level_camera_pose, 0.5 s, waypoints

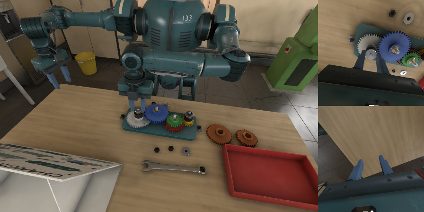R -387 382 525, 0 100 1, -40 1 -92, 46. L -69 421 424, 0 100 0, 99 0 -16, 30. Base. Camera 502, 2 69 72, 100 -3 0
R403595381500600501460501408046 L483605356500600500599500484030 B500500500

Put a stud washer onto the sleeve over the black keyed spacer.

L483608356500600500599500484022
